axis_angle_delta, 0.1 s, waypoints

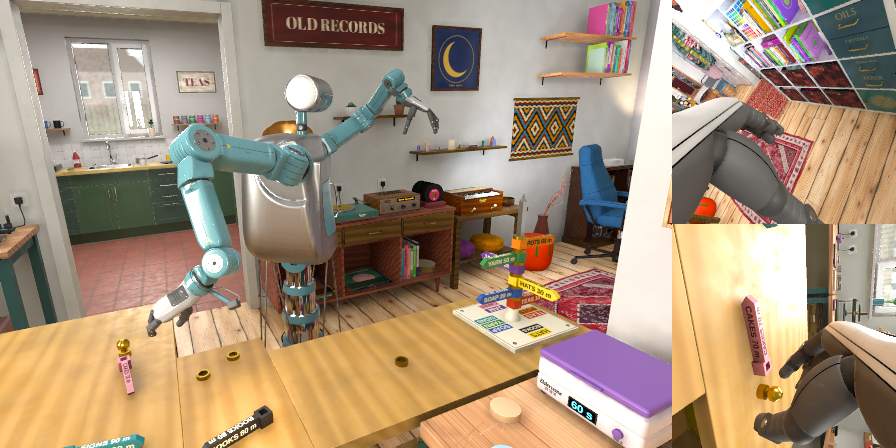R -188 -601 93, -47 41 -78, -65 -76 -1, 29, tips 15 16 124, 15 78 125, 6 43 74. L 468 229 495, 0 0 -100, -100 0 0, 96, tips 15 12 123, 21 -106 124, 4 -106 125. Base. Camera 317 -1387 559, -12 96 -26, 99 11 -3

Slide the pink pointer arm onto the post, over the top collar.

right position: -5.5 -1.6 -1.5; rotation: 0.43 0.51 -0.75 8.0; thumb: 0.0 0.0 0.0; index: 0.0 0.0 0.0; middle: 0.0 0.0 0.0
left position: 0.0 0.0 0.0; rotation: 0.86 0.45 -0.23 0.1
base: 0.0 0.0 0.0
